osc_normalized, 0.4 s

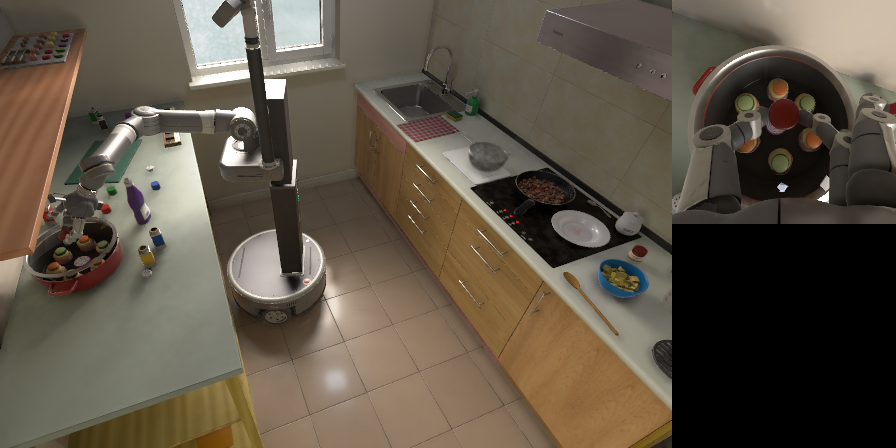R 610 580 156, 56 33 -76, 58 -82 6, 35, tips 0 -31 175, 30 105 172, 0 27 178, -30 95 176. Base. Camera -294 1589 1122, -3 -73 -68, -100 4 0

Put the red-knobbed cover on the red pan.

[-0.002, 0.001, -0.127, -0.007, -0.007, 0.000, 0.74, 0.000, 0.000, 0.000, 0.000, 0.000, 0.000, 0.000, 0.000, 0.000, 0.000, 0.000, 0.000, 0.000, 0.000, 0.000]
